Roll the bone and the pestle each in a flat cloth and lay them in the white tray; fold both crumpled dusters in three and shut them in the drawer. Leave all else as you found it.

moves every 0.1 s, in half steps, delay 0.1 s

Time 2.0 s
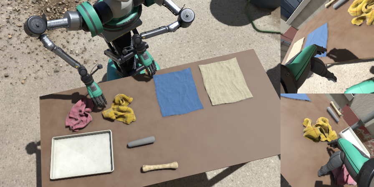C565 R411829399500600500554500416096t515488623i521606624m504606625r487607622l472604602e348719450 L484827446500600500445501584096t515512623i521394624m504394625r487393622l472396602e549775502

hold
E509498
E533492
E567484
E601476
E627469
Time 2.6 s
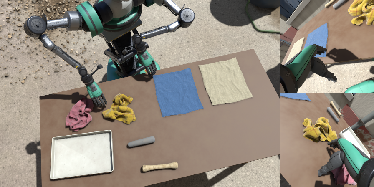C565 R411829399500600500554500416096t515488623i521606624m504606625r487607622l472604602e348719450 L484827446500600500445500584096t515512623i521394624m504394625r487393622l472396602e549775502

E640466
E637467
E618472
E585480
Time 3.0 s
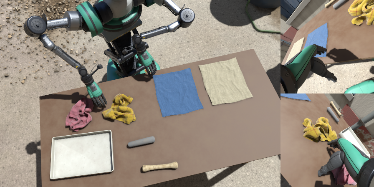C565 R411829399500600500554500416096t515488623i521606624m504606625r487607622l472604602e348719450 L484827446500600500445500584096t515512623i521394624m504394625r487393622l472396602e549775502

hold
hold
hold
hold
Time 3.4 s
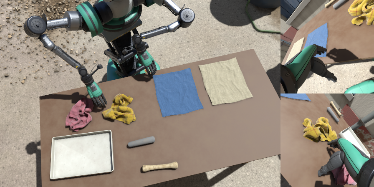C565 R411829399500600500554500416096t515488623i521606624m504606625r487607622l472604602e348719450 L484827446500600500445500584096t515512623i521394624m504394625r487393622l472396602e549775502

hold
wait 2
R500492500t500505501i500495501m500495500r500495500l500497502 L503492499t500495501i500505501m500505500r500505500l500503502
R503482499t500510501i500490501m500489500r500490500l500492504 L507482500t500490501i500510501m500511500r500511500l500508504
R506464499t500511501i500488501m500488500r500488500l500491504 L516466498t500489501i500512501m500512500r500512500l500509505
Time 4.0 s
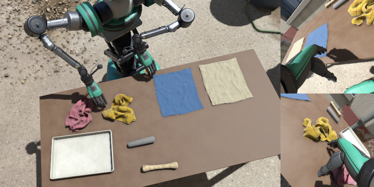C565 R411828399500600500554500416096t515489623i521604625m504605625r487605622l472604603e348718450 L484827446500600500445500584096t515511623i521396625m504395625r488395622l472396603e549775503

R508450498t500506500i500495500m500495500r500495500l501493503 L524454496t500487500i500512500m500512500r500512500l501508504
R517440496t500505500i500496500m500495500r500495500 L537446495500502500500t500496500i500501500m500501500r500506500
R527440496498500499500t500507501i500497500m500498500l500498501 L548444495498502499500t500486500i500506500m500503500r500505500l500505502
R542452494t500502500i500499500r500498500 L563454495495504497500t500497500i500503500m500504500r500503500l500502501e539464547
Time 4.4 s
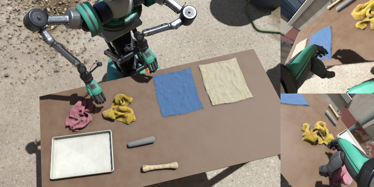C565 R412819398500600500554500416079t515500624i521593626m504594625r488595622l472594607e353709453 L489819446500600500446501584072t515497624i521410626m504408625r488409622l473407608e552771505

R554466490497500498500t500506500i500498500m500499500r500499500 L573468497493504496500t500491500i500505500m500504500l500502501
R564480489496500495500t500511500i500495500m500497500 L582480498493504496500t500503500i500501500
R570486488496500495500t500498500i500500499m500499500l501499500e517512466 L587486499491504496500m500501500
R571488486495500497500i500502500e522512462 L588488497491506496500
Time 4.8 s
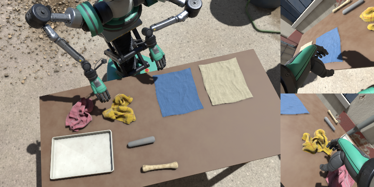C565 R423812396501600498554498416068t515508625i521590626m504592625r488592622l472593608e359704451 L503812445503600496448505585062t515490625i521413626m504411625r488412622l473410609e560765517

R572488487495500497500i500503500l500501500e524514459 L589490498492506495500
R572488487495500497500e522518459 L589490498492504495500m500501500
R571488486493500496500e527516458 L588488500490504493500
R570488488e533514460 L588490500489504495500
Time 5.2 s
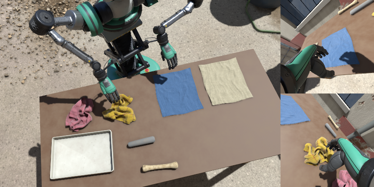C565 R438809393503600495554494416074t515503625i521592625m504591625r488592622l472594607e364707443 L521809444506599490451512587066t515493625i521413626m504412625r488412622l473410609e566762533

R571488489495500497500e537512462 L588488500489504495500
R571490489496500495500e530524460 L588490500492504495500
R571490486494500494500e529526462 L587490499492504495500
R563488488e526526467 L578490498492504495500
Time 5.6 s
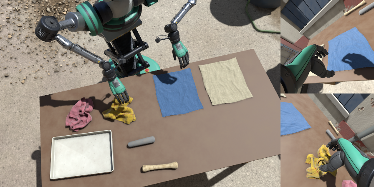C565 R452807391505600492554490416074t515503625i521592625m504591625r488592622l472594608e372710435 L539807444509598483455520587065t515493625i521413626m504413625r488412622l473410609e567760548

R551492490495500497500e525522473 L565494499492504497500
R537494495e516516482 L545494500494502498500
R524496496 L526496500497502498500
L513498499
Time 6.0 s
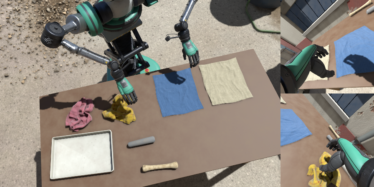C565 R463806389507599489553487417074t515503625i521592625m504591625r488592622l472594608e377714429 L553806444511597478457525587065t515493625i521413626m504413625r488412622l473410609e567758556

hold
hold
hold
hold
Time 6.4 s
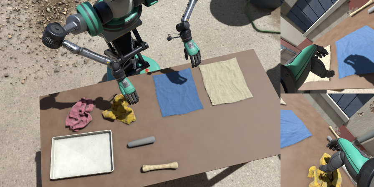C565 R465806389507599489554486417074t515503625i521592625m504591625r488592622l472594608e378714429 L554806443511597477458526587065t515493625i521413626m504413625r488412622l473410609e567758557

hold
B502499498
R500498500 B506497493
B513494485
L499500497 B520490476
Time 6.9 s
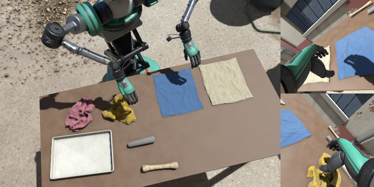C565 R463805387507599488553486416074t515503625i521592625m504591625r488592622l472594608e377714428 L553805441511597477459526587065t515493625i521413626m504413625r488412622l473410609e567758555

B527487468
B532484462
B536482458
B539480454
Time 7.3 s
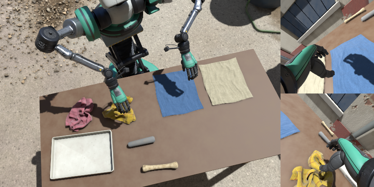C565 R452805373506599488545486412074t515503625i521592625m504591625r488592622l472594608e371714423 L546805418509597476467526591065t515493625i521413626m504413625r488412622l473410609e570758534

B540479452
B540479452
B539479454
B537481456
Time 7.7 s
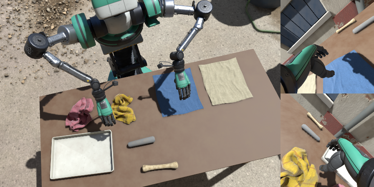C565 R432806355505599487532486406074t515503625i521592625m504591625r488592622l472594608e359714415 L532806387506597475480526595065t515493625i521413626m504413625r488412622l473410609e571758499

B533483461
B528486467
B521489475
B515493482
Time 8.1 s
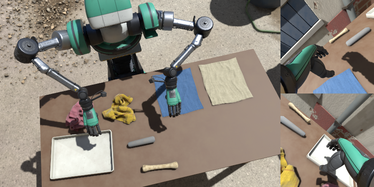C565 R415806342503599487522487403074t515503625i521592625m504591625r488592622l472594608e348714410 L518806364503597475490525596065t515493625i521413626m504413625r488412622l473410609e568758469

B507497491
hold
hold
hold
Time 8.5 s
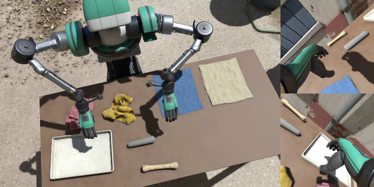C565 R411806340503599487520487403074t515503625i521592625m504591625r488592622l472594608e345714409 L515806359502597475492525596065t515493625i521413626m504413625r488412622l473410609e567758461

hold
hold
L498500491t500497500i500503500m500504500r500504500l500503500
L495500483t500496500i500504500m500505500r500505500l500504500
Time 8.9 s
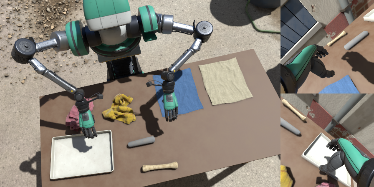C565 R411806340503599487520486403074t515503625i521592625m504591625r488592622l472594608e345714409 L515806359502597475492526596065t515493625i521413626m504413625r488412622l473411609e567758461

L491502465t500496500i500504500m500505500r500505500l500504500
L487506446498500500500t500496500i500504500m500504500r500504500l500504500
L480506428t500498500i500501500m500501500
L477508417t500489499i500505499m500503499
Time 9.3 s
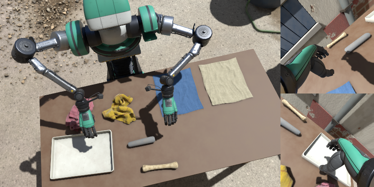C565 R411805340503599487520486403074t515503625i521592625m504591625r488592622l472594608e345714409 L513806351502597474492526596055t515489625i521418626m504419625r488418622l473417609e565759454

L475506413496500499500t500499500i500501500m500501500
L478506412t500492499i500505499m500503499e462504429
L478506412t500504500i500499500m500499500
L478508412
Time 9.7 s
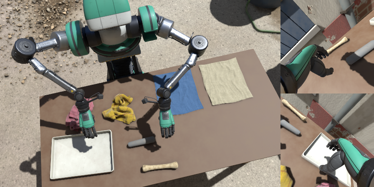C565 R411805340503599487520486403074t515503625i521592625m504591625r488592622l472594608e345714409 L508808333503596473492527596045t515482624i521422625m504421625r488419622l473418609e558762440

L477512413496498501500
L481516414
L485522415
L490528414498500500500e434508443
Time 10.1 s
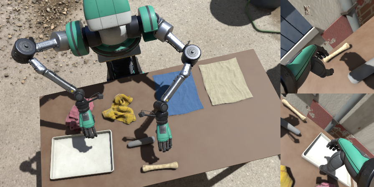C565 R411805340503599487520486403074t515503625i521592625m504591625r488592622l472594608e345714409 L504811316502596472491528596052t515487624i521420625m504419625r488419622l473418609e548764427

L491532416
L495534419
L495534427
L497528438
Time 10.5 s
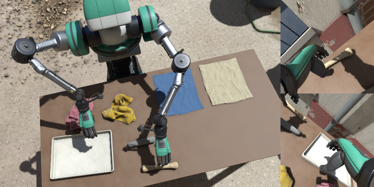C565 R411805340503599487520486403074t515503625i521592625m504591625r488592622l472594608e345714409 L502817299502596472492528596052t515487624i521420625m504419625r488419622l473418609e533766415

L499520457
L499512473
L501504486
hold
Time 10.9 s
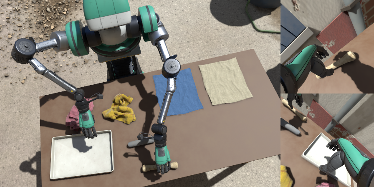C565 R411805340503599487520486403074t515503625i521592625m504591625r488592622l472594608e345714409 L502821291502596472492528596052t515487624i521420625m504419625r488419622l473418609e520768410

hold
hold
L500502500
L500506500
L500508500
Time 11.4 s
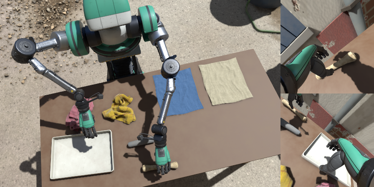C565 R411805340503599487520486403074t515503625i521592625m504591625r488592622l472594608e345714409 L502821291502596471492529595052t515487624i521420625m504419625r488419622l473418609e519768409

L500510500
L500512500
L500512500
L500512500
